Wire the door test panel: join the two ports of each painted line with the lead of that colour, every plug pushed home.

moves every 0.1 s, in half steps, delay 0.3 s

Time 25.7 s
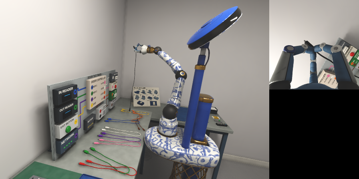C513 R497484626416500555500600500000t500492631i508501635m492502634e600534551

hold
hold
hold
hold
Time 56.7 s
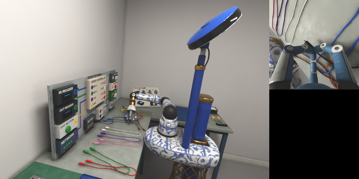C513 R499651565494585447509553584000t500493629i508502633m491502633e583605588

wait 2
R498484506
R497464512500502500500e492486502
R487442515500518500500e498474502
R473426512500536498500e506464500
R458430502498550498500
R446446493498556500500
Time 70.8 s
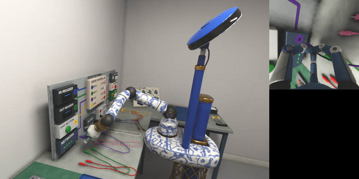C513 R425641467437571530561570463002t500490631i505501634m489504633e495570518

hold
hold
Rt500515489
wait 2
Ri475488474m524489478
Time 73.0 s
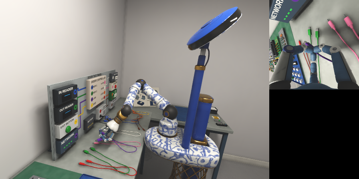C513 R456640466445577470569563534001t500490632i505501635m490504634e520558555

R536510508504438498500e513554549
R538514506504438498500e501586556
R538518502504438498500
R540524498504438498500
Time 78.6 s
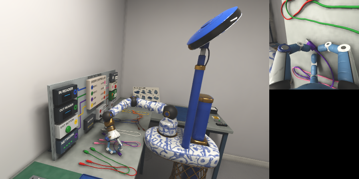C513 R482659459537585462441553561023t500481632i517510632m483510632e503598551

R500502502
R500502500
R500504500
hold
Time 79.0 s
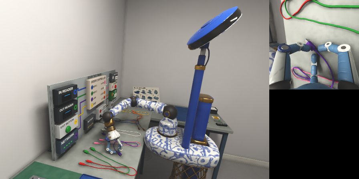C513 R482659460537585462440553560023t500481632i517510632m483510632e503598551

R500502500
R500502500
hold
hold
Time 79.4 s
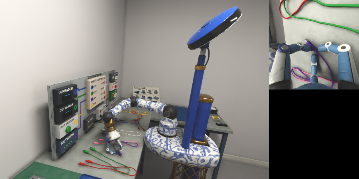C513 R482660460537585462440553560023t500481632i517510632m483510632e503599551

R502504500
R502506500t500503500i498499500m502499500
R502506500500500498500t500505500i496498500m504498500
Ri496499501
Rt500501501i496499501m504499501
R502504500t500499500i496499500m504498500
Ri495498500m504498500
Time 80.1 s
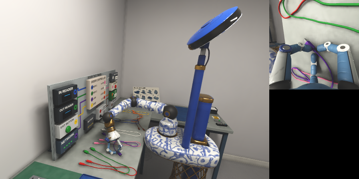C513 R482660460537585462440553560017t500484632i515507632m486508632e503599551

Ri495498500m504498500
Rt500499501i496499500m504498500
Ri495498500m500501500
Ri495498500m499501500
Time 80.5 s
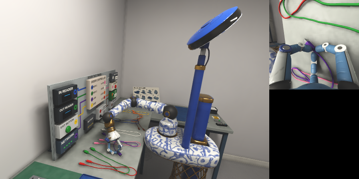C513 R482661460537585462440553560011t500483632i510505632m489506632e503599551

Rt500503499i496498497m505498497
Rt500504498i496498496
R502502498m507497496
R502498498t500503499m506497497
R500492498
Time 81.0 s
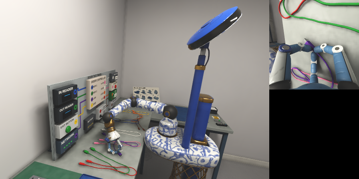C513 R482661460537585462440553560008t500483632i507504633m490505632e503599551

R500484500t500502500i495498496
R500480500t500502500i493498496m506497497
R500476500t500503499i492497495m507497495
R500470500t500503499i491497494m508496495
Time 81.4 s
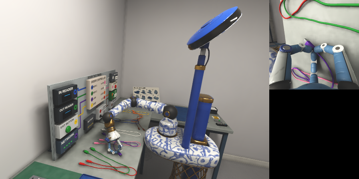C513 R482659460538585462440553560006t500486631i509503633m491504632e503598551

R500470500t500504498i490496493m509496494
R500478500m510496494
R500488500t500503499i489497492m511496493
Rt500503499i488496492m512496492
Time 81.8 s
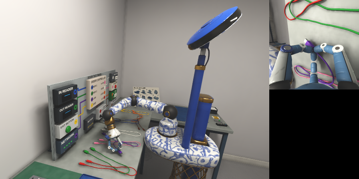C513 R482654460537585462440553560003t500488630i508502633m491503632e503595551

Rt500504499i487496491
Ri486496490m513495491
Rt500505498i485495489m514495490
Ri484495488m515494489
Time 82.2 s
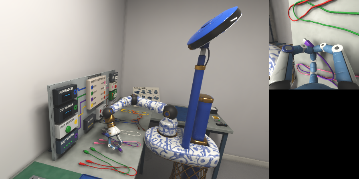C513 R482652460537585462440553560002t500490629i509501633m492502632e503594551

Rt500506497i483494487m516494488
R500496502m516493487
R494482504t500507496i482493485m517493486
R488466509500504500500
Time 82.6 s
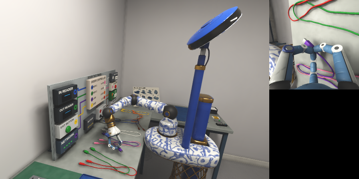C513 R482652460538585462440553560001t500491629i509501633m492502633e503594551

R479452513500522500500
R473442518500542500500
R467442516498556500500e536468540
R467450512498562500500
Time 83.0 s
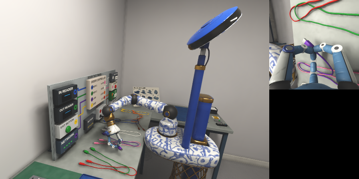C513 R480647461536585461442553562001t500491630i508501634m492502633e504590553

R462458508498566500500
R462464506498566500500t500508495i480492483m519492484
R460472506498564500500t500509494i479492482m520491483
R458480504498564502500i478491481m521491482
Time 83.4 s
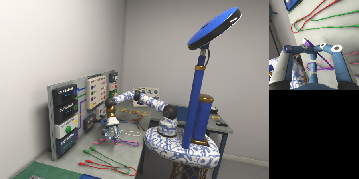C513 R472635463517585449473553580001t500491629i508501634m492502633e512582560

R458486502500564502500t500511492i476490478m522489479
R456490502500564502500t500512492i476489477m523489478
R456498502498564502500
R456504500498566502500i475489477
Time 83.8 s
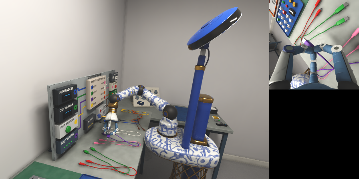C513 R463630464490584446513555583001t500491630i508501634m492502633e519569561

R456508500500566502500
R458512498502564502500e505410404
R458514498502566502500i475489476m524489477e498422392
R456516500502566502500
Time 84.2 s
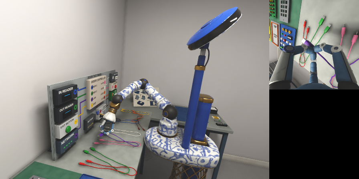C513 R453630465466583456550556567000t500492630i508501634m492502634e522550550

R454518501502566504500
R452520501502564504500
R450522501502564502500
R448524503502564502500
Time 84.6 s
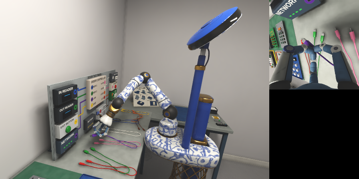C513 R443634465449583477575556536000t500492630i508501634m492502634e520539528

R446522505504560502500
R448518505504550502500e453548452
R458512506504532502500
R470506506502514502500
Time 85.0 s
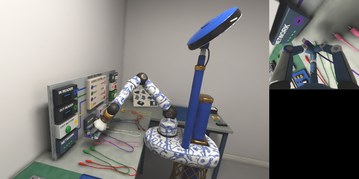C513 R431638466443582503582557499000t500492630i508501634m492502634e510544515

R484500505t500511492i476490478m523489479
R494500502t500508495i480492483m519492484
hold
hold
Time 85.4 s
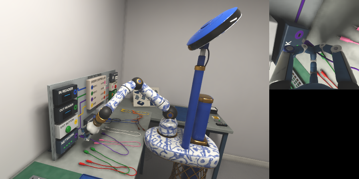C513 R423640468445582515580557483000t500492630i508501634m492502634e505550511

R494500502504500498500
R488500505508500496500
R484502505510500495500
R484500505510500495500
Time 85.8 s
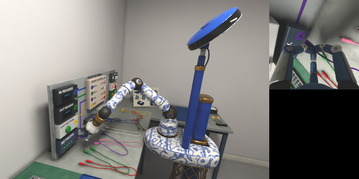C513 R423640468445582515580557483000t500492630i508501635m492502634e505550511

R488500505
R492502502502500500500
R492504500
R492504498
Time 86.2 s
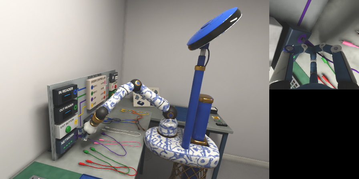C513 R419641469448583521582555487000t500492630i508501635m492502634e503553509

R492506498t500509494i479491482m520491483
R490506501t500511493i477490479m522490480
R486502505t500512491i475489476m524489477
R486498507t500512491i474488475m525488476
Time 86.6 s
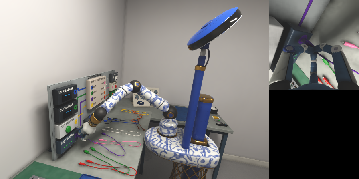C513 R418641469448583521582555487000t500492630i508502635m492502634e502555508

Rt500512491
hold
hold
R498500502m525486475
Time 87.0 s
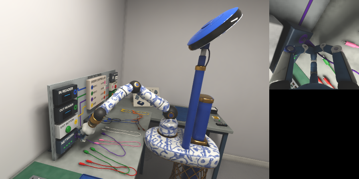C513 R418642468448583521582555487000t500494630i508503635m492503635e501555507

R508502498
R512502495t500512490
R512498495i474487474m525487475
Rt500510493i477489480m522489481
Rt500508494i479490482m520490483
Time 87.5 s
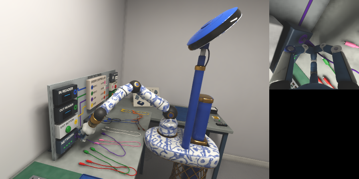C513 R419642468447582521582556487000t500493631i508502635m492503635e502554507

hold
Rt500509493i478490481m521490482
R500498500500498498500
R496492506498488494500
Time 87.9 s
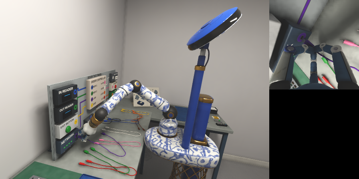C513 R420642468447582521582556487000t500493631i508502635m492502635e502554507

R495488512496480492500
R493492512496486494500
R492500504
R492506496
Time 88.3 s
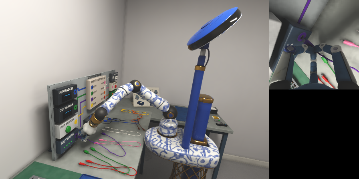C513 R419641468449584517584553492000t500492631i508501636m493502635e503553511

R492506498
R490502501t500511491i477489478m523489479
R490498503t500512490i475488476m524488476
Rt500514489i473487473m526487474
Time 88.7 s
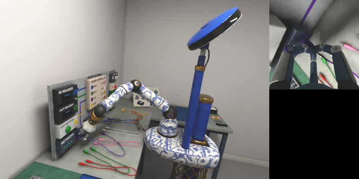C513 R418641469450585514586551494000t500493631i508502636m492502635e502555512

hold
hold
hold
hold
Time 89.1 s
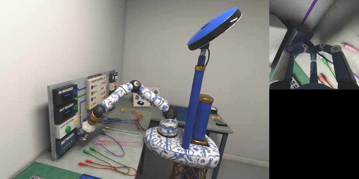C513 R417641469450585514586551494000t500493631i508502636m492502635e502555512

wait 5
R502500500
R506500498
R510498495t500513490i475488476m525488476
R510498495t500511492i477490480m522490480
R508498498t500512490i475489476m524489477
Rt500514489i474488474m525488475
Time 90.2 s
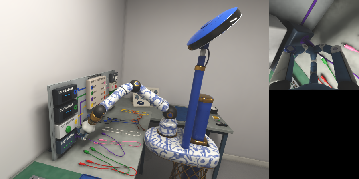C513 R417641469449585514585552494000t500492632i508501636m492502636e502554512

R502500500t500511492i477490480m522490481
Rt500510492i478491480m521491481
hold
R498498502494502506500
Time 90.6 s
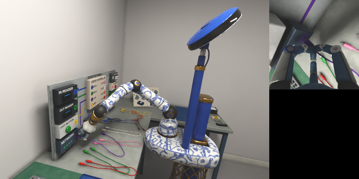C513 R419641469450585514585552494000t500492632i508501636m492502636e503554512

R496498504491504513500
R494500504494504508500
R490502503
R488506501t500512491i476489478m523489479
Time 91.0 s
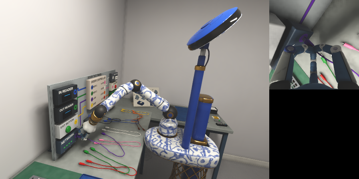C513 R418641469447584512584554492000t500492632i508501636m493502636e504552513

R488506501t500513489i474488475m525488476
R490502503t500514488i473487472m526487473
R488498505500500502500t500514488
hold
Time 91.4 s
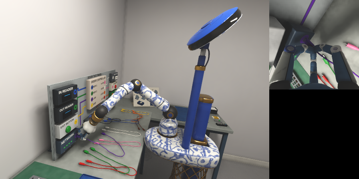C513 R417641469445583512583556490000t500493632i508502636m492502636e503554512

R490500505
hold
hold
hold
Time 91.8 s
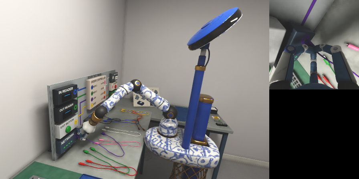C513 R417641469445583512582556490000t500493632i508502636m492502636e503554512

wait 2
R484498507
R478496507
R474498509
R474498507
R468498508
